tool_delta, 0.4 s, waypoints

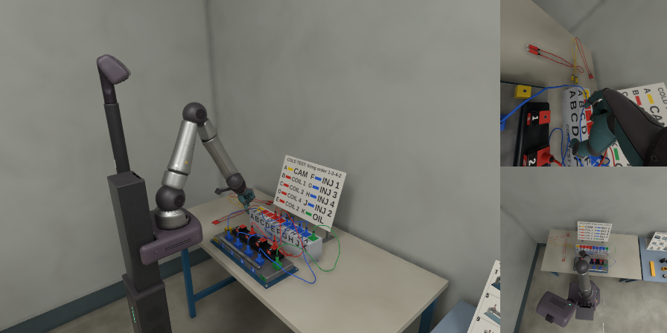R -41 713 1426, 31 95 -1, 3 0 100, 45, tips 15 6 122, 15 88 122, 6 43 74, -10 40 66, -21 39 59. Base. Camera 903, -1 32 95, 100 4 0

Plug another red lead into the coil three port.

R608616515494541454501t500500500m500500499r500500500l500500500
